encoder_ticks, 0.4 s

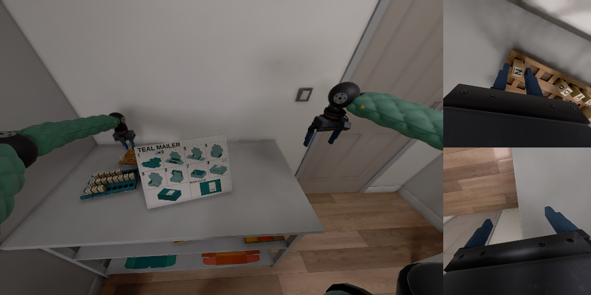R joints 59 82 -52 120 -90 98 -144, 601 -517 1082, 0 0 -100, 0 100 0, 110. L joints 86 36 -111 47 -76 70 11, 1011 484 843, 0 0 -100, 2 -100 0, 33. Torso joints 707. Base. Camera 148 -15 1477, 77 -11 -63, -15 -99 0
2714,2986,1462,3409,1023,3162,407,110,3031,2455,782,2585,1185,2850,2173,33,707,0,0,2048

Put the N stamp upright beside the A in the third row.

2714,2986,1462,3409,1023,3162,407,110,3031,2453,782,2584,1186,2851,2173,12,707,0,0,2048
